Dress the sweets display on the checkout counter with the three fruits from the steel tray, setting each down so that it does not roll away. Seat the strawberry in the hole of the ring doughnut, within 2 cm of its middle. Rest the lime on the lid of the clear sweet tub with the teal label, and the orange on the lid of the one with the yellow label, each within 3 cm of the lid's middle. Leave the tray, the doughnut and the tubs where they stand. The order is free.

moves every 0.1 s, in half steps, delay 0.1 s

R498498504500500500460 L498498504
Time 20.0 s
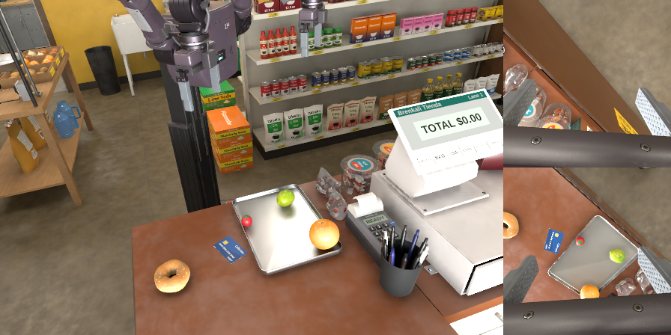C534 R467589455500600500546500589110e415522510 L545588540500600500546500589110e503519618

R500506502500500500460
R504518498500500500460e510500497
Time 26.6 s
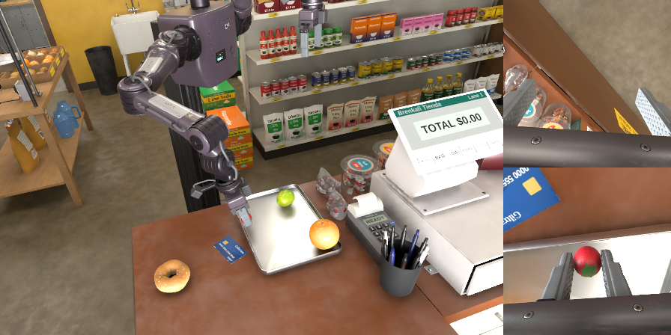C534 R487671434525597506476500597029e417591480 L545588539500600500546500589110e503519618

R474452479500536500500
R462464466500536500500
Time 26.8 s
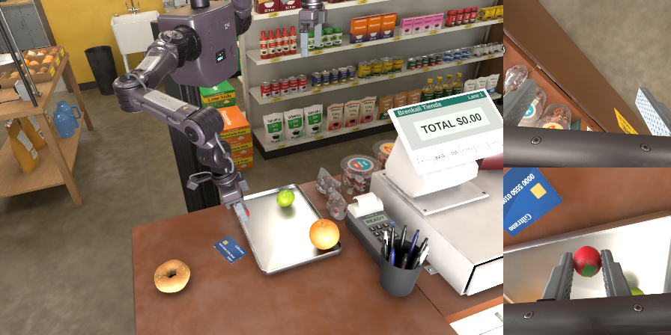C534 R485665432526597503489500599029e415589480 L545588540500600500546500589110e503519618

R451478453500536500500
R444490446500538500500
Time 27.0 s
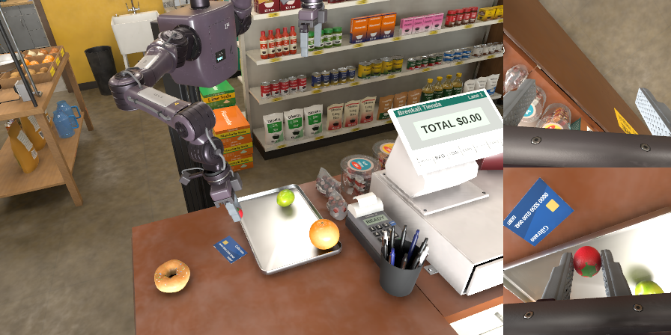C534 R481662428526597500503500600029e412588481 L545588540500600500546500589110e503519618

R437494442498538500500
R437494442498536500500
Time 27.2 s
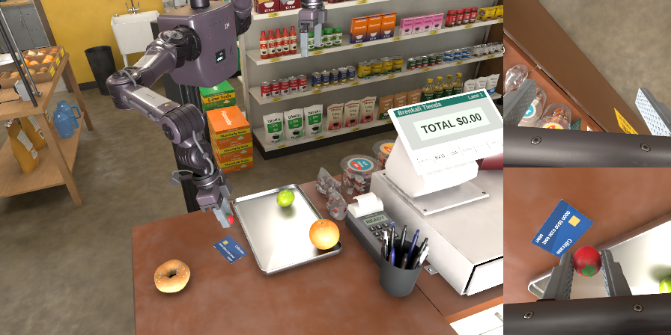C534 R474661421525597496518499598029e411587481 L545588539500600500546500589110e503519618

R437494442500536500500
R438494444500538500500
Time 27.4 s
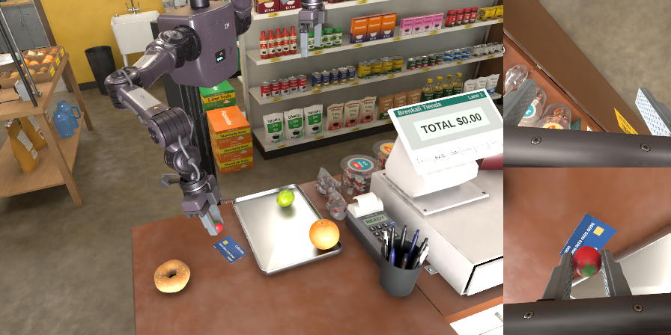C534 R467661414524597492531500595029e410587481 L545588539500600500546500589110e503519618

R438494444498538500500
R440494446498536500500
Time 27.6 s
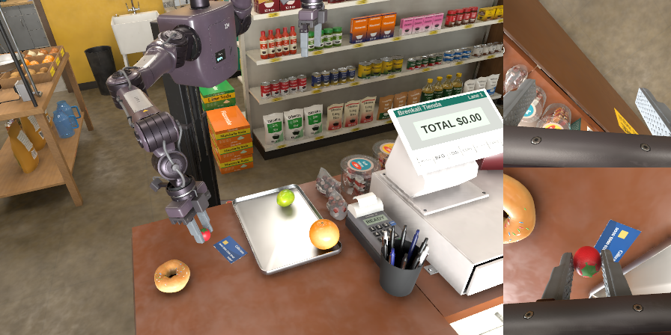C534 R460660407523597489545500589029e411587481 L545588539500600500546500589110e503519618

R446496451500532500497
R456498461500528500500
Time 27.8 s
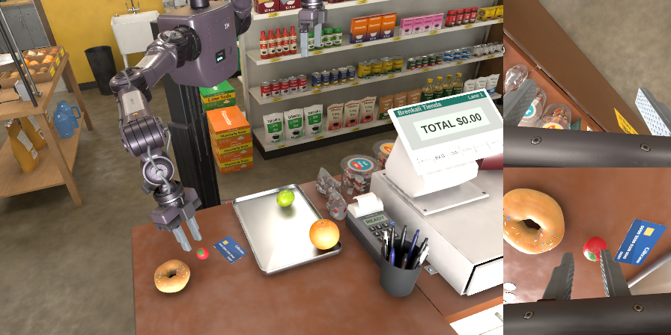C534 R454660400522597486556500583029e413587480 L545588539500600500546500589110e503519618

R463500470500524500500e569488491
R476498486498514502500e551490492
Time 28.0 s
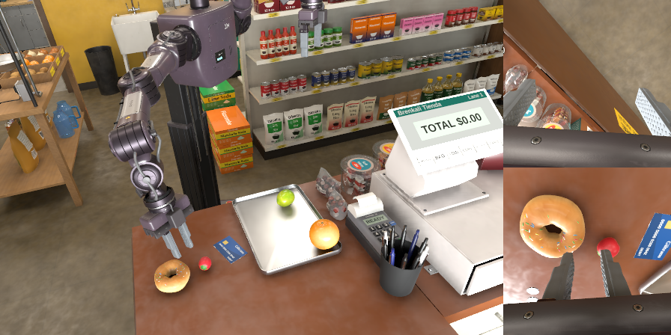C534 R449660396520597484565499576025e420587479 L545588539500600500546500589110e503519618

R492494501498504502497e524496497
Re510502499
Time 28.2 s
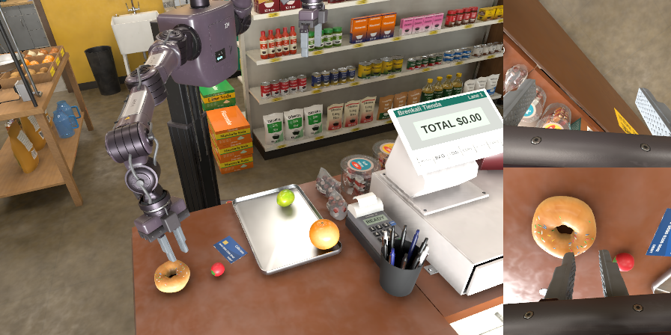C534 R448660394519597483567500574022e425585479 L545588539500600500546500589110e503518618

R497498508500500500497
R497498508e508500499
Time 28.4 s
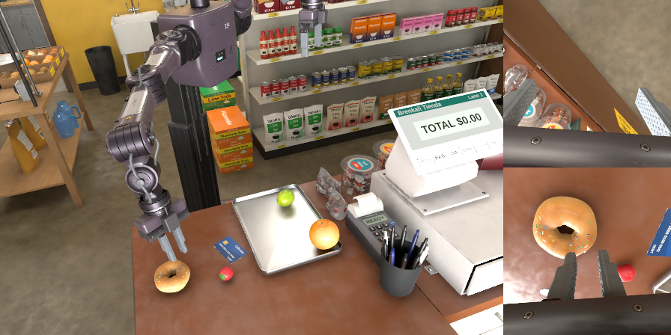C534 R447660394519597483567500574019e425585479 L545588540500600500546500589110e503519619

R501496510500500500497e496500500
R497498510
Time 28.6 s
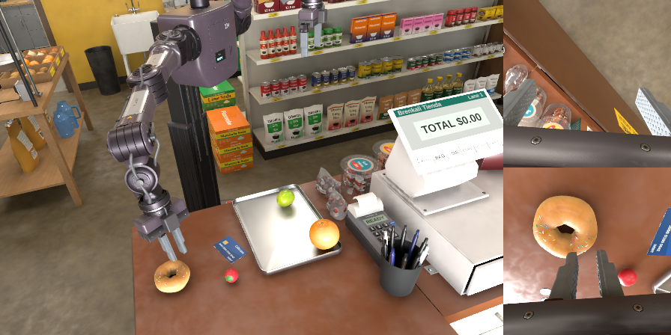C534 R447660394519597483567500574016e426585479 L545588539500600500546500589110e503519618

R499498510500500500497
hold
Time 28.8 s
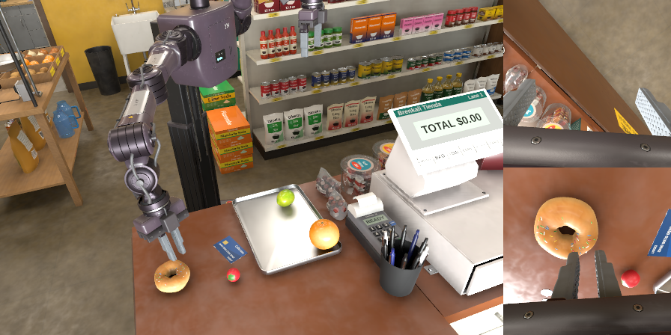C534 R447660394519597483568500574013e426585479 L545588539500600500546500589110e503519618

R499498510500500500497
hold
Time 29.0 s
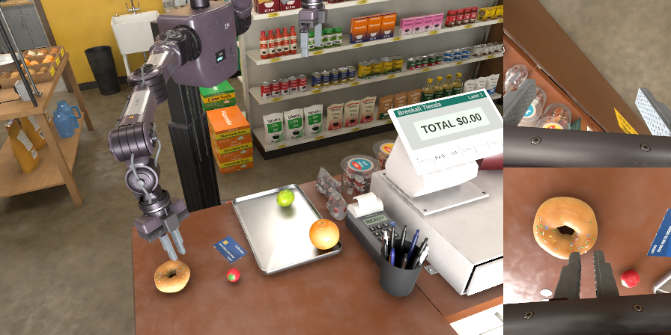C534 R447660394519597483567500574010e426585479 L545588539500600500546500589110e503519618

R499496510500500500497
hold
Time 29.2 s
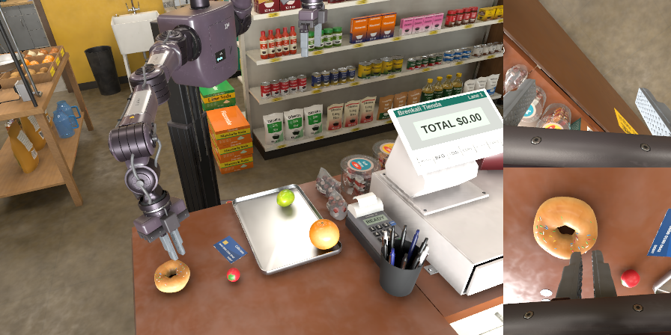C534 R447660394519597483567500574005e428585479 L545588539500600500546500589110e503519618

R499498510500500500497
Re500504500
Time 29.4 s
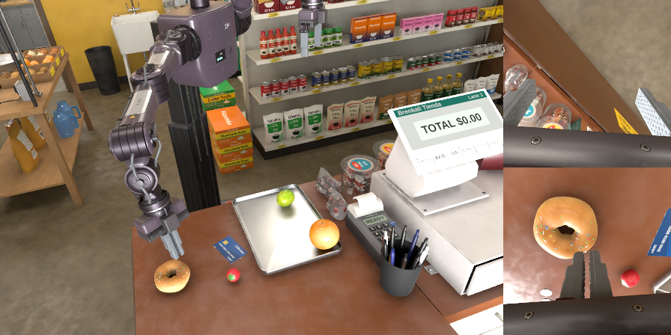C534 R447660394519597483567499574000e428585479 L545588539500600500546500589110e503519618

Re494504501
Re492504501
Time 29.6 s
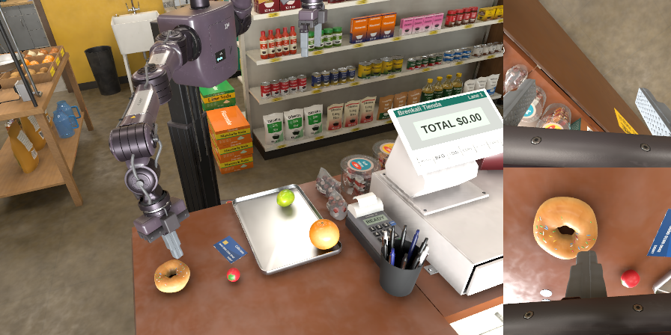C534 R447660394519597484567500574000e429585479 L545588539500600500546500589110e503519618

Re492504501
R499496510500500500540
R507498513500502500540e488504501
R520494514498502498540e458506503
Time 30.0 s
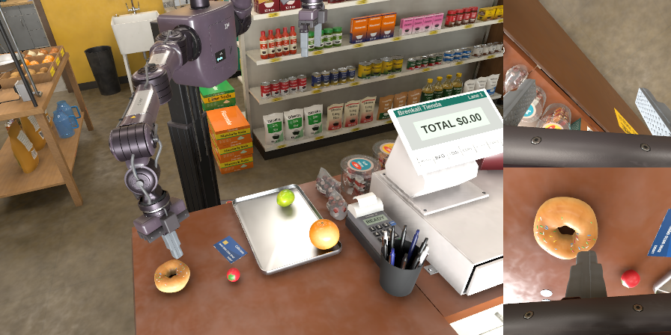C534 R447660394519597484567500574000e429585479 L545588539500600500546500589110e503519618

R538486514494506497540e446510504
R562478515491510493540
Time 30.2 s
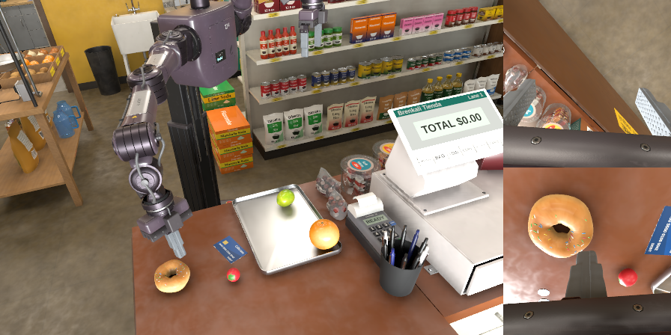C534 R450660394519597483568500573000e424585479 L545588539500600500546500589110e503519618

R582478515489510491534
R594484514489512491500
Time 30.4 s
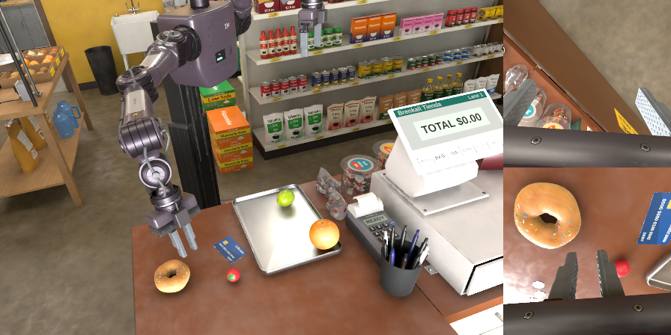C534 R456658395520596479571500570028e417586480 L545588539500600500546500589110e503519618

R585506503489514489500
R565534491489514489500
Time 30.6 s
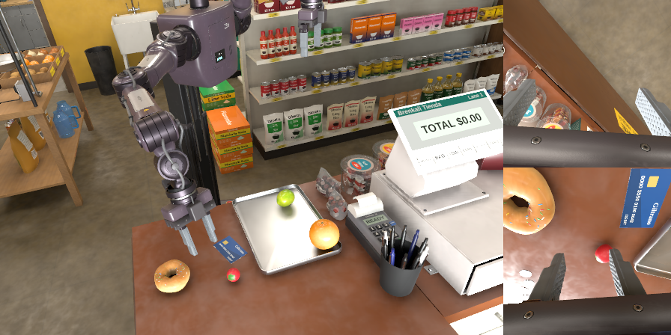C534 R466656396522594474574501567047e416587480 L545588540500600500546500589110e503519618

R539542486491510493500
R517532490495506494500
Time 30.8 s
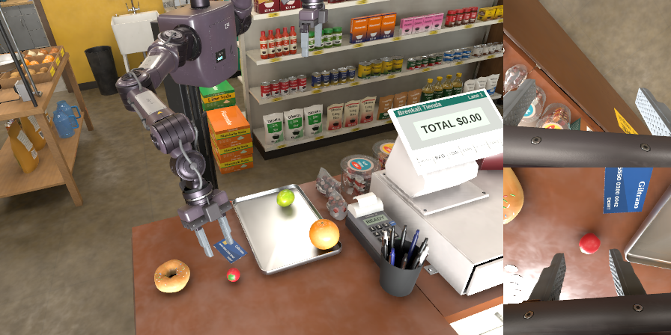C534 R474660395524592469578501563047e418589480 L545588540500600500546500589110e503519618

R502514496
hold
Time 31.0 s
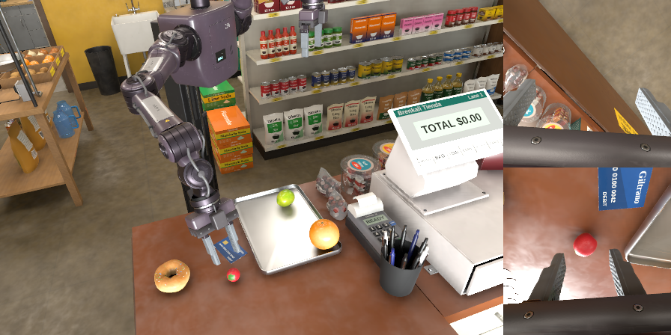C534 R477664393525591467579500561047e420591480 L545588539500600500546500589110e503519618

R499496506
hold
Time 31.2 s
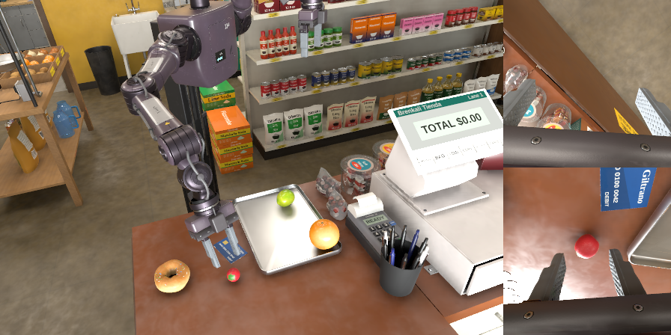C534 R476665393526591466580500561047e420591480 L545588539500600500546500589110e503519618

hold
hold
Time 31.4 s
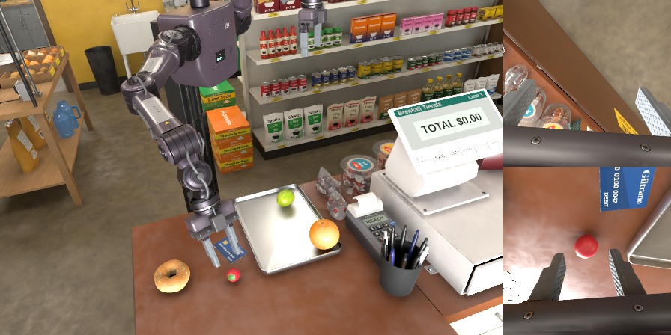C534 R476665393526591466580500561047e420591480 L545588540500600500546500589110e503519619

R504510498500500500497
R507522491500500500496
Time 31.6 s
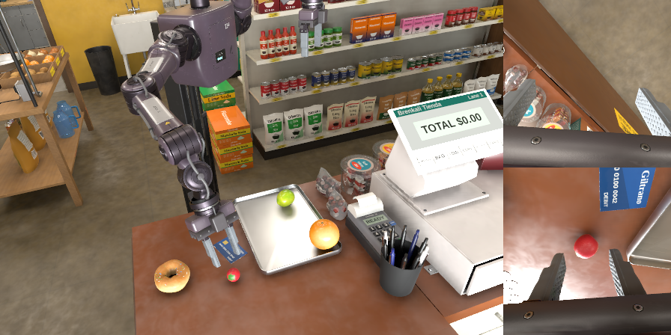C534 R476665393526591466579500561047e420591480 L545588539500600500546500589110e503519618

R511532489
R511538487
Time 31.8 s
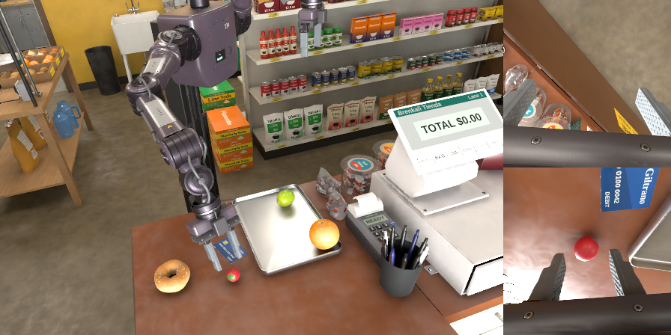C534 R477668391526591467579500561047e424592480 L545588540500600500546500589110e503519618

R509534491
R506520495498500500497
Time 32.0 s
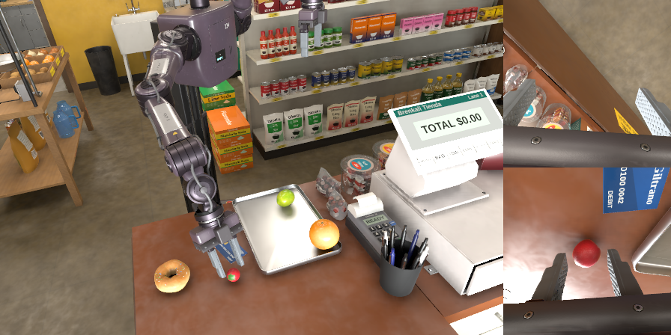C534 R479672389526591467579500561043e431594480 L545588539500600500546500589110e503519618

R500506502
R497500508498500500497
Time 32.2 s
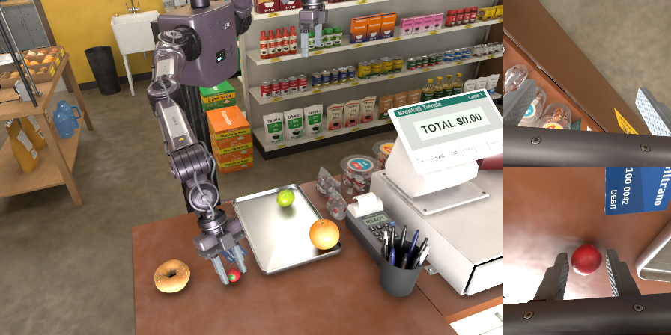C534 R480675388526591467579500561040e437595480 L545588539500600500546500589110e503519618

hold
R497496508500502500497
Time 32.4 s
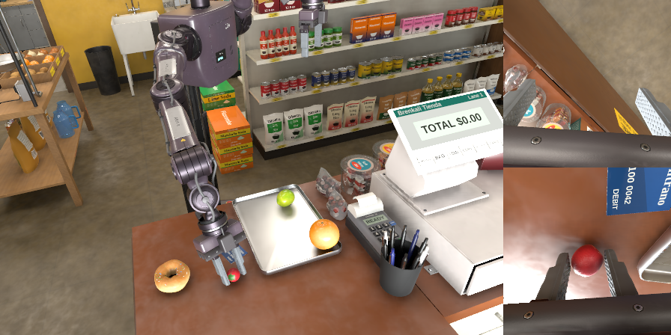C534 R480676388526591466579500561037e438596480 L545588540500600500546500589110e503519619

hold
R501496510500500500497
